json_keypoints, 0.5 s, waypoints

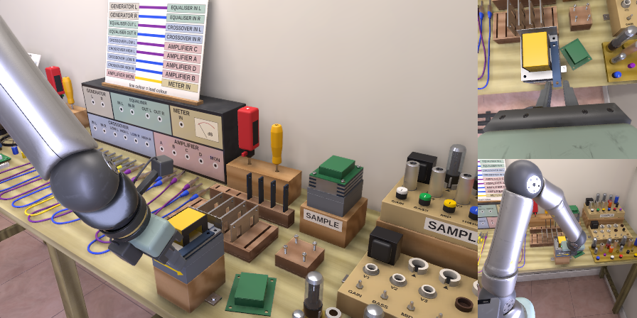R 369 -311 127, 52 0 -86, 0 -100 0, 23. Camera 22 -727 539, 72 56 -41, 61 -79 -3
{"arm": {"points": [306.7, -311.0, 230.0, 368.6, -289.6, 127.2, 368.7, -332.2, 127.3]}}

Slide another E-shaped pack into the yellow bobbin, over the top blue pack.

{"arm": {"points": [286.8, -310.9, 230.0, 348.7, -289.4, 127.3, 348.8, -332.0, 127.3]}}
